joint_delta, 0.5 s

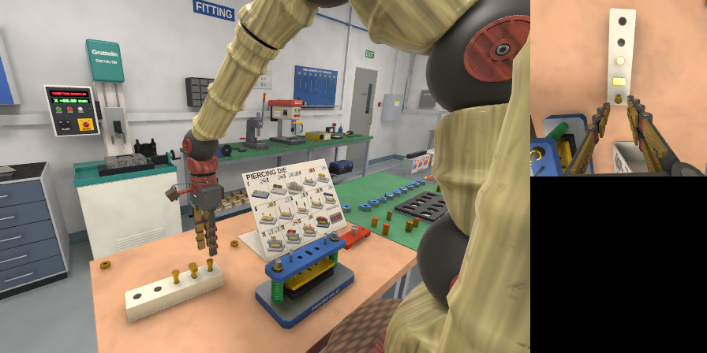R joints -21 9 33 95 0 43 104, 526 191 124, 0 -1 -100, 99 13 -1, 35. Torso joints 238. Base. Camera -44 337 496, 83 -47 -29, -49 -87 1

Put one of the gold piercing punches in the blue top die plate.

R499506506499503487504500 B500500500
